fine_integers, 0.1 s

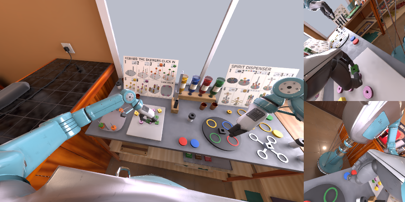R 347 -313 202, 0 0 -100, -59 81 0, 10, tips 15 29 124, 16 65 125, 6 44 74. L 427 82 60, 0 0 -100, 5 100 0, 11, tips 17 -28 107, 17 -64 108, 6 -44 64. Base. Head 9 49. Camera 111 12 621, 65 10 -75, 15 -99 0
34711,-31302,20175,9736,-29868,6,1021,1532,2894,12438,1552,6462,12547,612,4368,7448,42653,8153,5954,718,31384,-52,1134,1737,-2779,10665,1744,-6443,10826,633,-4382,6354,0,0,0,1489,8492

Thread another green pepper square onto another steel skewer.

34717,-31310,20219,9740,-29869,19,1036,1448,2897,12485,1486,6485,12585,605,4362,7392,43633,11738,6854,-1747,31341,-49,0,1719,-3324,10404,1852,-5571,10454,633,-4485,6282,2,-2,0,1505,8498
